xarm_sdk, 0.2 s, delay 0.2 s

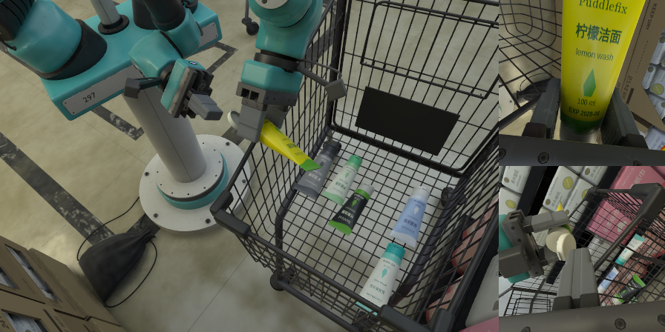R 518 2 892, 99 7 -10, -3 -67 -74, 0. L 618 36 899, 27 -61 -74, 13 -74 66, 42. Camera 914 -135 1295, -52 25 -82, 58 80 -13
right.set_servo_cartesian([518.4, 2.0, 891.6, -97.5, -41.7, -81.3])
right.set_gripper_position(0)
left.set_servo_cartesian([617.8, 36.2, 899.5, 138.3, -6.9, 16.0])
left.set_gripper_position(379)

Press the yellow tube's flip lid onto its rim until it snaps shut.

right.set_servo_cartesian([551.1, 29.3, 906.1, -99.4, -44.3, -80.8])
right.set_gripper_position(3)
left.set_servo_cartesian([617.9, 36.1, 899.7, 138.3, -7.1, 15.9])
left.set_gripper_position(327)
